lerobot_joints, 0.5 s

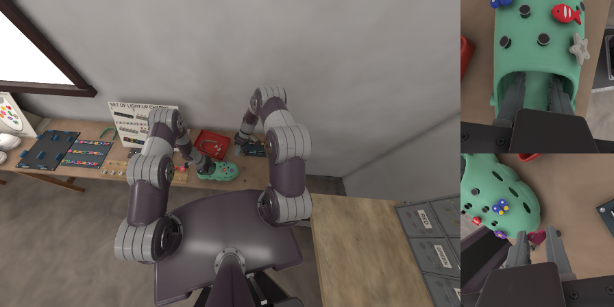R joints 5 47 34 75 24 43 -69, 422 -159 125, -26 30 -92, 63 -67 -40, 23. L joints -15 68 9 100 -97 -25 4, 376 7 51, -13 -40 -91, -95 30 0, 30. Torso joints 822. Base. Head -13 61. Camera 7 -16 900, 47 -11 -87, -23 -97 0
{"right_j1.pos": 5.0, "right_j2.pos": 46.7, "right_j3.pos": 34.3, "right_j4.pos": 75.2, "right_j5.pos": 23.8, "right_j6.pos": 43.3, "right_j7.pos": -68.6, "right_grip.pos": 24, "left_j1.pos": -15.0, "left_j2.pos": 68.4, "left_j3.pos": 9.4, "left_j4.pos": 100.2, "left_j5.pos": -96.7, "left_j6.pos": -25.2, "left_j7.pos": 4.4, "left_grip.pos": 32, "t1.pos": 822.4, "forward.pos": 0.0, "left.pos": 0.0, "turn_left.pos": 0.0, "pan.pos": -13.0, "tilt.pos": 60.9}

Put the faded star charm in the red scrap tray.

{"right_j1.pos": -2.4, "right_j2.pos": 49.0, "right_j3.pos": 32.1, "right_j4.pos": 71.3, "right_j5.pos": 24.2, "right_j6.pos": 53.6, "right_j7.pos": -82.0, "right_grip.pos": 0, "left_j1.pos": -15.0, "left_j2.pos": 68.4, "left_j3.pos": 9.4, "left_j4.pos": 100.1, "left_j5.pos": -96.6, "left_j6.pos": -25.2, "left_j7.pos": 4.3, "left_grip.pos": 32, "t1.pos": 822.3, "forward.pos": 0.0, "left.pos": 0.0, "turn_left.pos": 0.0, "pan.pos": -13.1, "tilt.pos": 60.9}
